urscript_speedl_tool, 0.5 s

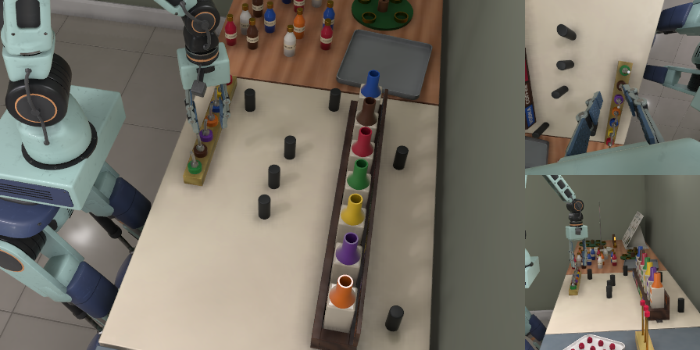R -117 971 947, 0 100 0, -98 0 -22, 48. Base. Camera 1903, 0 77 63, 100 0 0

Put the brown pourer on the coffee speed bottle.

speedl(in_tool([-0.034, 0.044, 0.050, -0.01, 0.01, 0.05]), a=5)
rq_move(166)
set_base([0.000, 0.000, 0.000])
